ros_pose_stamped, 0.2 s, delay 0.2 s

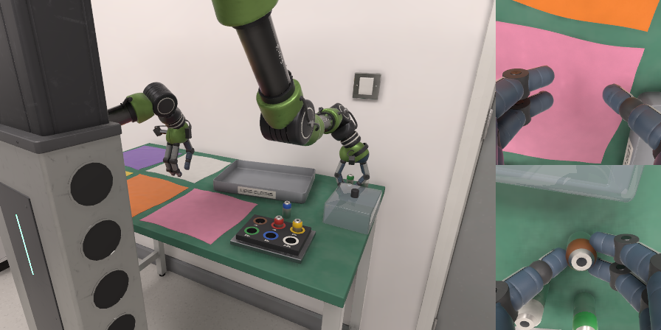R 661 -273 33, 0 0 -100, -29 96 0, 15, tips 0 -16 145, 12 17 147, -12 14 146. L 321 159 111, 0 0 -100, 98 17 0, 39, tips 0 29 145, 12 -27 146, -12 -28 146. Base. Camera -339 -539 469, 78 53 -35, 56 -83 0
right_pose: {position: {x: 0.6608, y: -0.2732, z: 0.0334}, orientation: {x: -0.149, y: 0.989, z: -0.001, w: 0.000}}
right_gripper: {position: 0.0146}
right_thumb: {thumb_x: 0.0000, thumb_y: -0.0159, thumb_z: 0.1451}
right_index: {index_x: 0.0115, index_y: 0.0174, index_z: 0.1466}
right_middle: {middle_x: -0.0115, middle_y: 0.0141, middle_z: 0.1464}
left_pose: {position: {x: 0.3206, y: 0.1595, z: 0.1109}, orientation: {x: 0.643, y: 0.766, z: -0.003, w: 0.000}}
left_gripper: {position: 0.0391}
left_thumb: {thumb_x: 0.0000, thumb_y: 0.0286, thumb_z: 0.1451}
left_index: {index_x: 0.0115, index_y: -0.0275, index_z: 0.1464}
left_middle: {middle_x: -0.0115, middle_y: -0.0277, middle_z: 0.1465}
base: {forward: 0.0000, left: 0.0000, turn_left: 0.000}

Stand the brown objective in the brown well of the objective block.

right_pose: {position: {x: 0.6523, y: -0.2684, z: 0.0903}, orientation: {x: -0.153, y: 0.988, z: -0.001, w: 0.001}}
right_gripper: {position: 0.0000}
right_thumb: {thumb_x: 0.0000, thumb_y: -0.0067, thumb_z: 0.1414}
right_index: {index_x: 0.0115, index_y: 0.0074, index_z: 0.1436}
right_middle: {middle_x: -0.0115, middle_y: 0.0071, middle_z: 0.1444}
left_pose: {position: {x: 0.3207, y: 0.1595, z: 0.1108}, orientation: {x: 0.643, y: 0.766, z: -0.002, w: 0.000}}
left_gripper: {position: 0.0398}
left_thumb: {thumb_x: 0.0000, thumb_y: 0.0291, thumb_z: 0.1451}
left_index: {index_x: 0.0115, index_y: -0.0276, index_z: 0.1463}
left_middle: {middle_x: -0.0115, middle_y: -0.0281, middle_z: 0.1464}
